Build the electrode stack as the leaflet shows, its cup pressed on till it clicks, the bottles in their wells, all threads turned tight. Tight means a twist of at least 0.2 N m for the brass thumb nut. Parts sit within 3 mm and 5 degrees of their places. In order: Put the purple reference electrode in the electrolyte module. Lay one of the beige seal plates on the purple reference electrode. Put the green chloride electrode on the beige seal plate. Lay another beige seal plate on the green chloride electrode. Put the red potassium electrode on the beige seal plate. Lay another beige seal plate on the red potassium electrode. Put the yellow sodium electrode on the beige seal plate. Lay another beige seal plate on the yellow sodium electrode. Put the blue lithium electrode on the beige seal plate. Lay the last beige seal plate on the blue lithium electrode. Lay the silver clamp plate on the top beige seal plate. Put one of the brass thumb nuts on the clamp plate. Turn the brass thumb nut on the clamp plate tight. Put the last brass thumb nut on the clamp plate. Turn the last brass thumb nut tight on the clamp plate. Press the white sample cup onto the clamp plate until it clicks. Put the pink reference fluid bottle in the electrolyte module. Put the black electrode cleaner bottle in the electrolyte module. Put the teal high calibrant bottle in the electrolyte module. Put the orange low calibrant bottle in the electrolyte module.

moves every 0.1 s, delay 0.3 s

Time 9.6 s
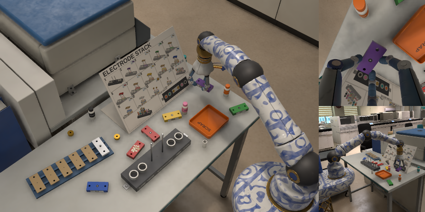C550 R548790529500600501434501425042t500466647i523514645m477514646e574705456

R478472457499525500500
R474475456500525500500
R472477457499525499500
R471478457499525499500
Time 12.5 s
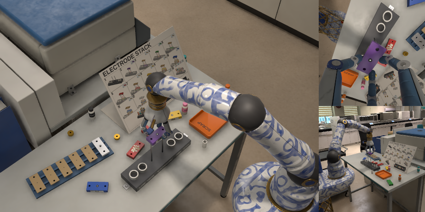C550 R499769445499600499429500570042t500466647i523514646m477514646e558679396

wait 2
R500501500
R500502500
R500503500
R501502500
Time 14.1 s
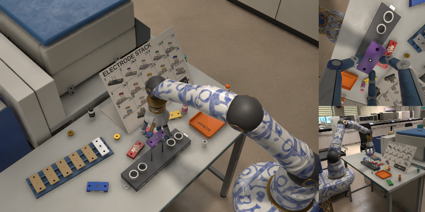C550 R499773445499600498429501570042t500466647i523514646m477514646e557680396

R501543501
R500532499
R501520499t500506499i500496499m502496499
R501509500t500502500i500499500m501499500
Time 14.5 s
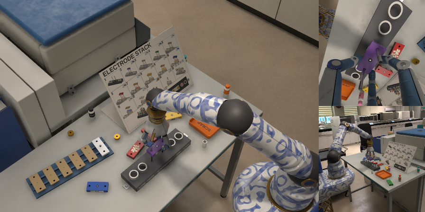C550 R499789445500600498429501570042t500466647i523514646m477514646e552686398

Rt500499500i500501500m499500500
R500500500i501501500m498501500
Rt500499500i502501500m498501500
Rt500498500i503501500m497501500
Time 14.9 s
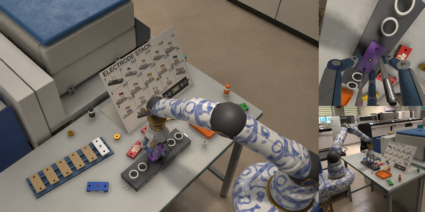C550 R499797445499600498429501570043t500465647i523514646m477514646e549690399

Rt500494499i507503500m493503500
Rt500495499i508504500m492504500
Rt500499500i507503500m493503500
Rm496502500
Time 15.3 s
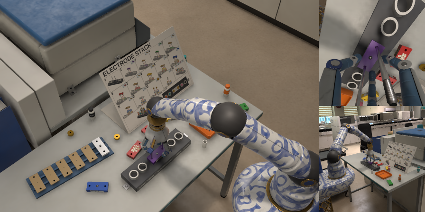C550 R499797445499600498429501570049t500463647i526516646m474516647e549690399

hold
Rt500501500
hold
hold
R500486500t500501500i499500500m501500500
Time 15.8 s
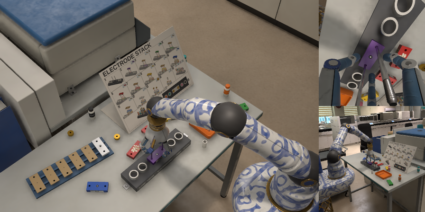C550 R499797445499600498429501570062t500461647i533519646m467519647e549690399

R500472500
R500462500
R500458500
R500455500
R502455503e513487496
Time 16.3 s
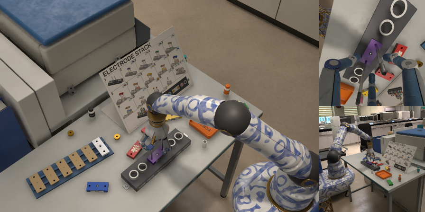C550 R499789445499600498429501570060t500462647i533519646m467519647e551687398

R512461513500498499500
R523470524500495499500
R532484534500493500500
R535497540500493500500
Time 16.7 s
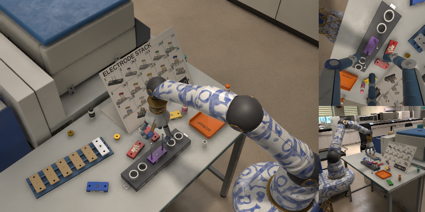C550 R500771446499600498429500570060t500462647i533519646m467519647e557681396

R533509541500493500500
R529516540500493499500
R523515532501495499500
R516511523e497505511
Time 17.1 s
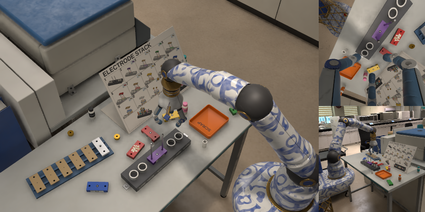C550 R513766460499600498422500563060t500462647i533519646m467519647e563676402

R509505511e497503504
R503502504500500500500
hold
hold
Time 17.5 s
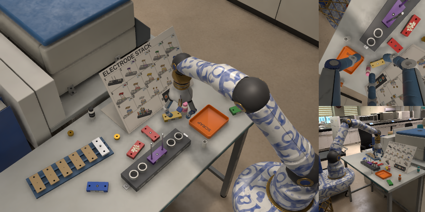C550 R521771472500600499419500558060t500462647i533519646m467519647e563678410

hold
B503501504
B507504512
B512507521
B517511529
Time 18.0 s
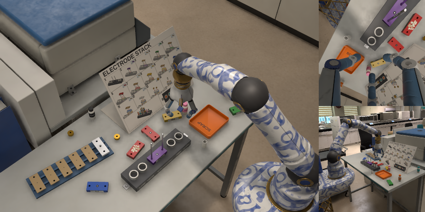C550 R522772473500600499419500558060t500462647i533519646m467519647e563678410

B522514537
B527516544
B531519551
B534521558
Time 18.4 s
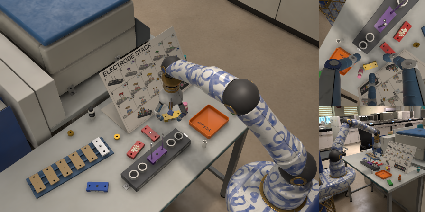C550 R509772467500600499415500552060t500462647i533519646m467519647e556678409

R499500499 B537524563
B540526568
B542527571
B543528574
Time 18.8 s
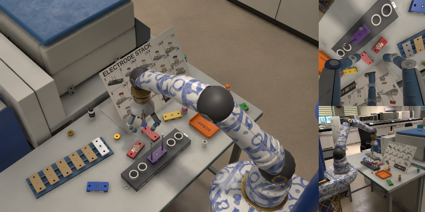C550 R482772452500600499408500539060t500462647i533519646m467519647e539678402

B544529575
B544529575
B544528575
B543527573
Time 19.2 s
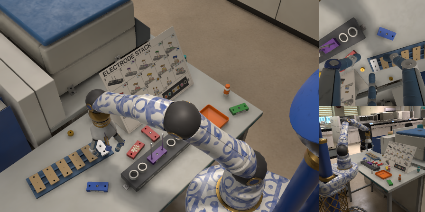C550 R450772426500600499402500519060t500462647i533519646m467519647e516678389

B541526570
B539525566
B536523561
B533521556
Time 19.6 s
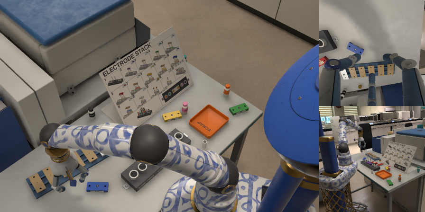C550 R423772392500600499400500497060t500462647i533519646m467519647e496678370

B530518549
B526516542
B521513534
B515509526
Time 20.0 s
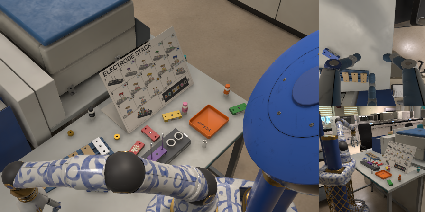C550 R407772361501600499402500480060t500462647i533519646m467519647e482678351

B510506518
B505503509
hold
hold
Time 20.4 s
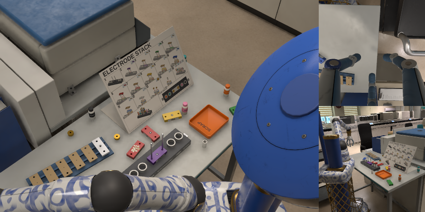C550 R401772344501600499404501471060t500462647i533519646m467519647e476678339

R498492510500499500500
R495485520500498500500
R491486536500496500500
R488492547500494500500
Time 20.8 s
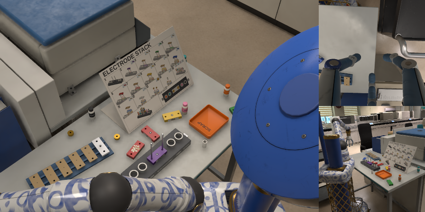C550 R401771342501600499405500470060t500462647i533519646m467519647e475678338

R487500553500493500500
R487507553500493500500
R487516551500493501500
R487522548501493501500e477516518
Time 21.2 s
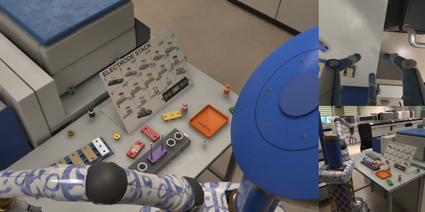C550 R397767358501600499407500463060t500462647i533519646m467519647e473677344

R488524548501493501500e477518518
R488524547500493501500
R488524548500493501500
R488525548501493501500
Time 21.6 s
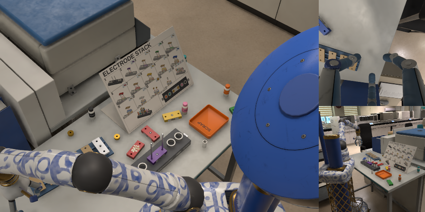C550 R391774379501600499411500454060t500462647i533519646m467519647e464682353

R488526546501493501500
R488527543500494501500
R491525532500496501500
R495520520
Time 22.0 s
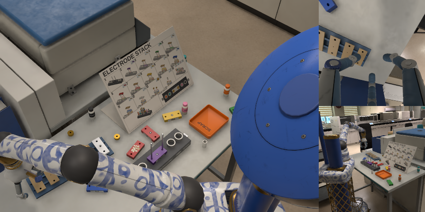C550 R386784400501600500417500445060t500462647i533519646m467519647e454691364

R498511508
hold
hold
hold
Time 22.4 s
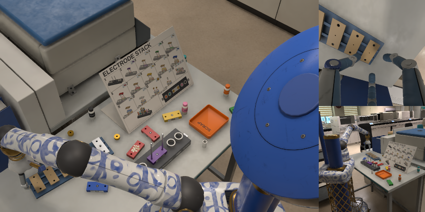C550 R383794412500600499419500441060t500462647i533519646m467519647e448700374

hold
hold
R499500499
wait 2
R500499500
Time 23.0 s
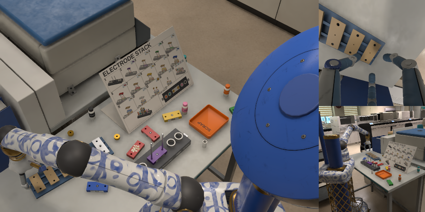C550 R383794412500600500419500441060t500462647i533519646m467519647e448701374

hold
R501501500
R502512498
R502522496
R502525496e493511496
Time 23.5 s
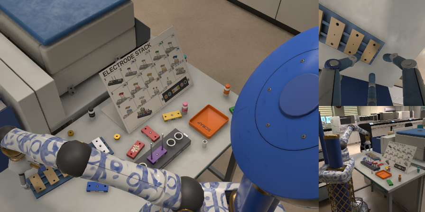C550 R382794411500600500419500441060t500462647i533519646m467519647e448701374

R501521498
R501516500
R500511501
R500506500
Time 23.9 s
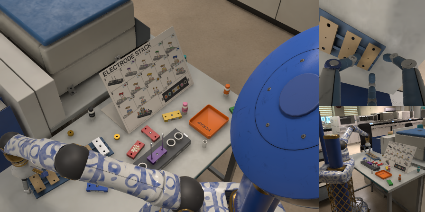C550 R383803410500600499419500441060t500462647i533519646m467519647e446703373

R500501500
hold
Rt500503500i498498500m502498500
Rt500506500i496497500m504497500
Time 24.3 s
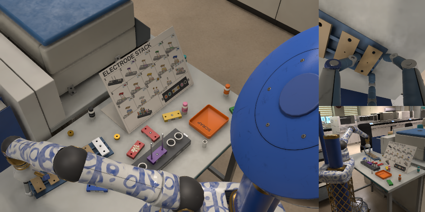C550 R383807410500600500419500441060t500462647i533519646m467519647e445706373

Rm504497500
Rt500506500i496498500m504497500
Rt500501500i496498500m504497500
Ri496497500m500500499
Ri496497500
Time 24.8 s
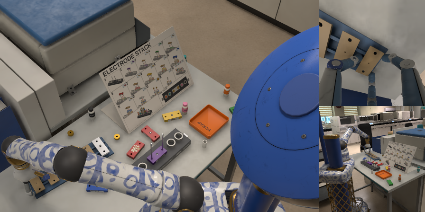C550 R383807410500600500419500441052t500466647i530517647m470517647e445706373

Ri496497500m499500500
Rt500504499i498498499m503498500
Rt500507498i495496498m506496499
hold
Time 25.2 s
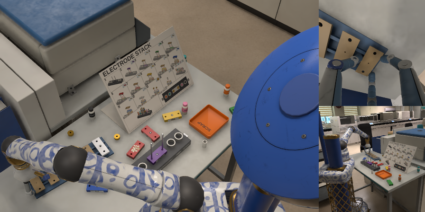C550 R383806410500600500419500441049t500466647i526516647m471517646e445706373

Rt500507498i495496498
hold
Ri496495498
hold
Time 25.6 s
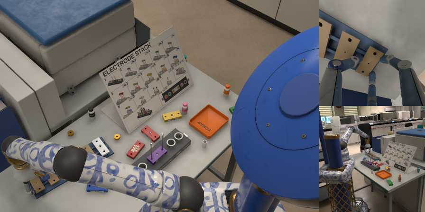C550 R383807410500600500419499441045t500468647i525516646m474516646e445706373

hold
R500498500
R501494500
R504486501
R511480503500501500500i497495499m502496499
R525477507500507499500
R539477511500513499500
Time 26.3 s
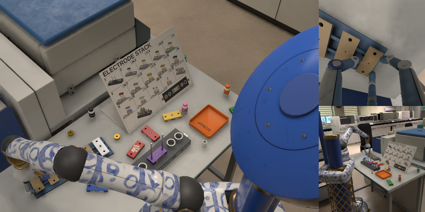C550 R383806410500600500419499441045t500468647i524515646m474516646e445705373

R547478513500517500500
R550480514500518500500e524469495
R550482514500518499500
R549482514500517498500
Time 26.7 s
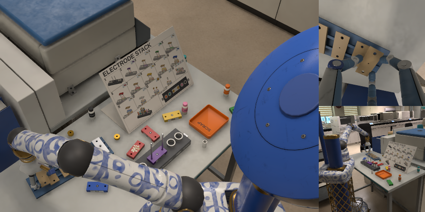C550 R393797413500600500414500449045t500468647i524515646m474516646e451695372

R549481514500517498500i498494498m501496499
R550480514500518499500
R549479514500518499500
R548478514500518499500e526480498
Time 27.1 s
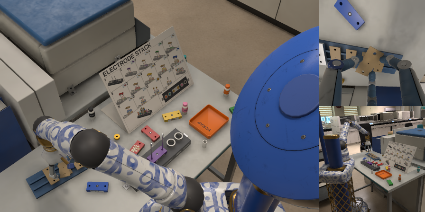C550 R413789419499600500404499472045t500468647i524515646m474516646e462682371

R547477514500518499500
R547477513500518499500
R548477514500518499500
R548478514500518499500
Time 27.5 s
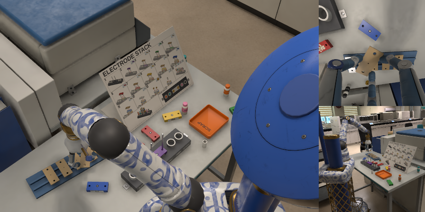C550 R433780425499600500400499497045t500467647i525515646m474516646e474672371

R549480515499517498500
R549482515499517498500e529490502
R550485515500518499500e529491502
R551489515500518499500e529492504
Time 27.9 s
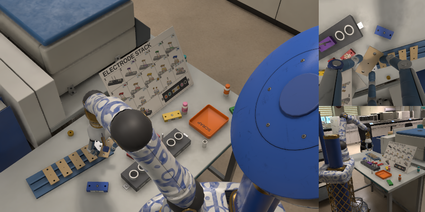C550 R453771431499600500403499523045t500467647i525515646m474516646e488664372

R552494516500518499500e526494506
R552498516500518498500e520496506
R551505515501518498500e506499506
R547511514501517499500e491502508
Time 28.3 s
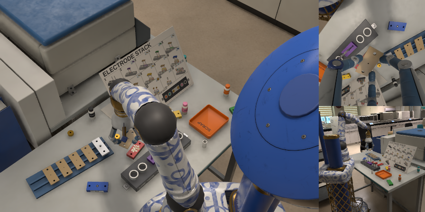C550 R474765437499600500411499546045t500467647i525515646m474516646e502660373

R533516510500511499500e482505510
R519517506500506499500e480506511
R508512503e487504507
hold
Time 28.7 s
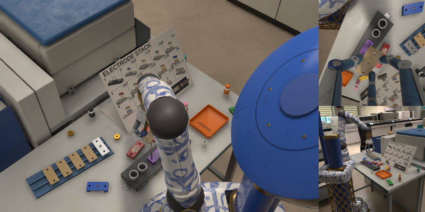C550 R495766444499600500426499567045t500467647i525515646m474516646e506659376

hold
hold
hold
hold
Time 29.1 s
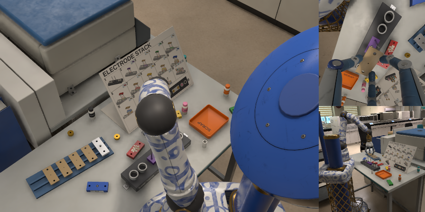C550 R500771445500600500429500571045t500467647i525515646m474516646e500661380

hold
R499500501
hold
hold
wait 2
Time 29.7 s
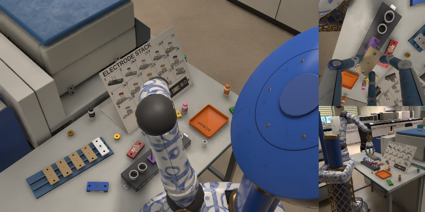C550 R500771445500600500429500571045t500467647i525515646m474516646e500661379

R499499499
R497499498500500499500
R496500497
R496501497
R496501497
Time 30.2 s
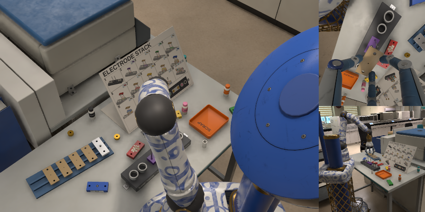C550 R500771445500600500429500571045t500467647i525515646m474516646e500661379

R496501498500500499500
R498502499
R499502500
R500502500
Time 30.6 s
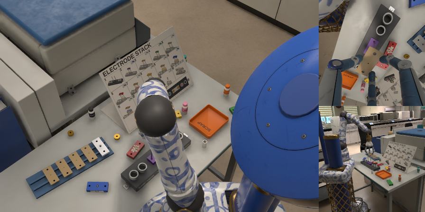C550 R498772444501600500429501571045t500467647i525515646m474516646e500661378

hold
R500502500
hold
R500501500
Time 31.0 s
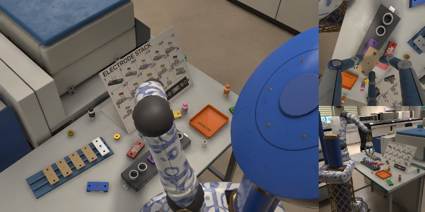C550 R497773444502600500429501571045t500467647i525515646m474516646e499661379

R500500500
R500499500
hold
hold
hold
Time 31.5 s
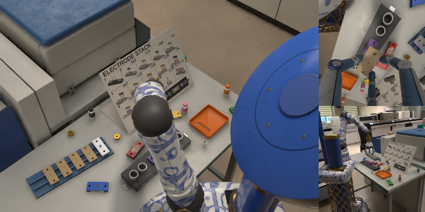C550 R497773444502600500429501571045t500467647i525515646m474515646e498661379

hold
hold
R499500499
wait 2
R501501500
hold
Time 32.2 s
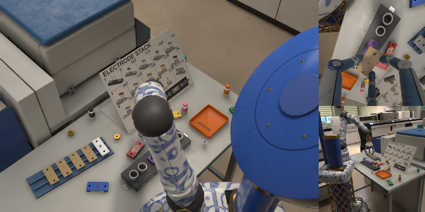C550 R497773444502600500429501571045t500467647i525515646m474515646e499661379

R500501500
hold
hold
hold
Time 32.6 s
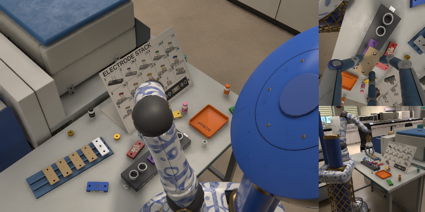C550 R497773444502600500429501571045t500467647i525515646m474515646e498661379

hold
hold
hold
R501500500
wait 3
R500502502493500500500
R500505503487500500500
R499512503490500500500
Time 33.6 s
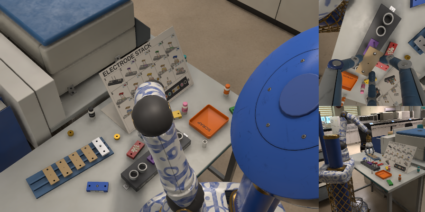C550 R498773444502600500429501571045t500467647i525515646m474515646e498661379

R500518501i497496499
R501525499503500501500
R500533498506500500500
R500536498508500500500
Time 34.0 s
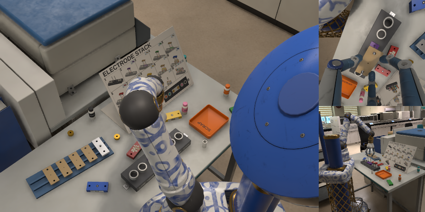C550 R497777444502599488429510570045t500467647i525514646m474515646e490665386

R500534498508500500500
R501525498506500500500
R501516499t500505499i499497500m500497500
R500507499t500502500i499499500m500499500
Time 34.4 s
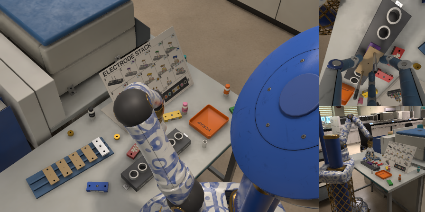C550 R497791444502600495429504571045t500467647i524515646m474515646e486669391

Rt500499500i501500500m499500500
Rt500499500i501500500m499500500
R500500500t500498500i502501500m498501500
Rt500497500i502501500m498501500
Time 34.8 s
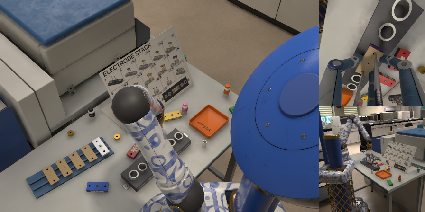C550 R497797443502600499429502571046t500466647i525516646m474516646e484671395

Rt500495500i507503500m494503500
Ri507503500
Rt500498499
Ri503501500
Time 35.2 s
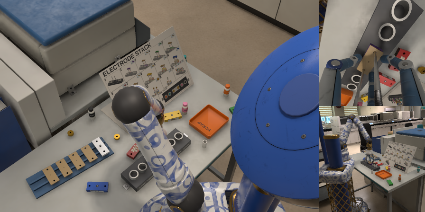C550 R497797443502600499429502571051t500463647i527517646m471517646e485671395

hold
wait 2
R500487500t500499500i502501500m498501500
R500473500e509488478
R500462499e515485471
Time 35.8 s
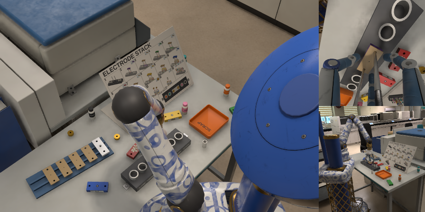C550 R497797443502600499429502571062t500460646i533519646m467519646e485671395

R500457500500500500500e521484470
R500455501e527484472
R502457503e529486477
R514465514500502500500e518493493
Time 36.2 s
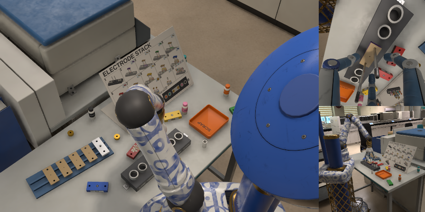C550 R497787443501600500429501571064t500460646i535520646m465520646e489667387

R528475527500504500500
R536485536500505500500
R539493538500505499500
R541499537500505499500
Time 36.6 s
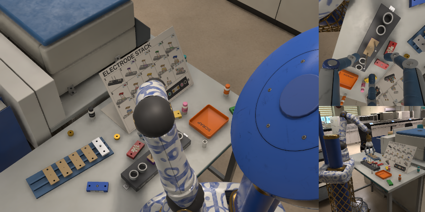C550 R500770445501600500430500571065t500460646i535520646m465520646e499661379

R542503536500505500500
R544509533501506500500
R546514529501506500500
R546517527501506500500e507521543
